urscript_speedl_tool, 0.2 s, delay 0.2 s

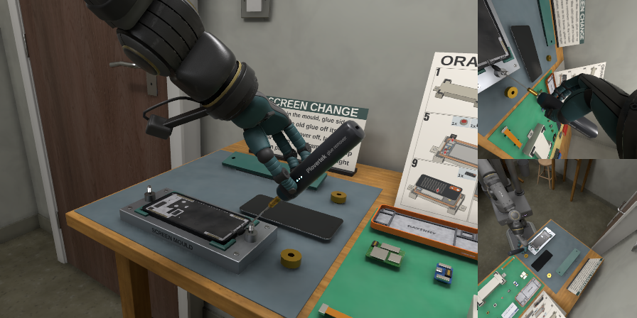R 71 158 370, 49 80 -34, 56 0 83, 21, tips 13 21 104, 20 55 105, 5 55 105. Base. Camera 286, 1 34 94, 100 -2 0

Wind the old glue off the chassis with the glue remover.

speedl(in_tool([0.000, 0.003, 0.000, -0.03, -0.02, 0.02]), a=5)
rq_move(236)
set_thumb([0.000, 0.000, 0.000])
set_index([0.000, 0.000, 0.000])
set_middle([0.000, 0.000, 0.000])
set_base([0.000, 0.000, 0.00])
